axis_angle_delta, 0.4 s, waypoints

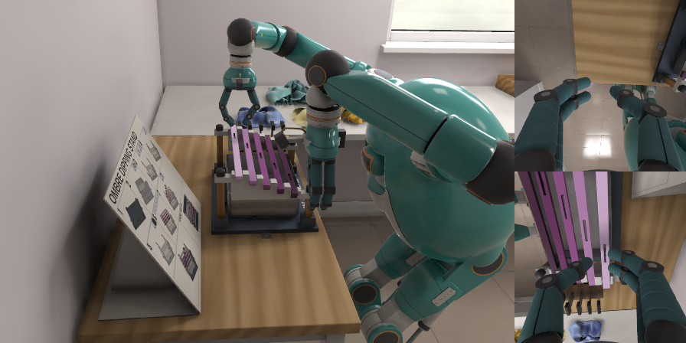R 516 -107 209, 3 4 -100, 100 0 3, 22, tips 0 -20 145, 12 19 147, -12 19 146. L 388 368 228, 0 0 -100, 1 -100 0, 27, tips 0 23 146, 12 -22 147, -12 -21 146. Base. Camera 562 1111 648, -8 -89 -44, -100 7 3

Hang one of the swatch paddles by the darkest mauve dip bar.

right position: -2.5 -11.3 -1.9; rotation: -0.80 0.60 0.01 1.3; gripper: 1.6; thumb: 0.0 0.4 -0.1; index: 0.0 -0.3 -0.1; middle: 0.0 -0.3 -0.1
left position: 0.0 0.0 0.1; gripper: 2.7; thumb: 0.0 0.0 0.0; index: 0.0 0.0 0.0; middle: 0.0 0.0 0.0
base: 0.0 0.0 0.0
